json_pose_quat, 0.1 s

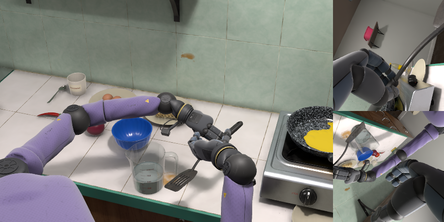R 584 47 388, 63 77 -1, -72 58 -37, 66, tips 17 2 107, 26 84 107, 7 84 107. L 708 225 201, 61 -35 -71, -10 86 -50, 12, tips 18 -26 105, 26 -53 106, 7 -53 106. Camera 56 -820 1181, 34 74 -57, 90 -44 -3
{"right": {"position": [0.584, 0.047, 0.388], "rotation": [0.681, -0.422, 0.573, 0.174], "gripper": 0.066, "thumb": [0.017, 0.002, 0.107], "index": [0.026, 0.084, 0.107], "middle": [0.007, 0.084, 0.107]}, "left": {"position": [0.708, 0.225, 0.201], "rotation": [0.298, -0.128, 0.917, -0.234], "gripper": 0.012, "thumb": [0.018, -0.026, 0.105], "index": [0.026, -0.053, 0.106], "middle": [0.007, -0.053, 0.106]}}

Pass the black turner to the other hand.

{"right": {"position": [0.589, 0.054, 0.389], "rotation": [0.646, -0.384, 0.629, 0.200], "gripper": 0.057, "thumb": [0.017, 0.004, 0.107], "index": [0.026, 0.079, 0.107], "middle": [0.007, 0.082, 0.107]}, "left": {"position": [0.699, 0.217, 0.214], "rotation": [0.331, -0.067, 0.903, -0.267], "gripper": 0.000, "thumb": [0.021, -0.060, 0.088], "index": [0.026, -0.029, 0.092], "middle": [0.007, -0.040, 0.100]}}
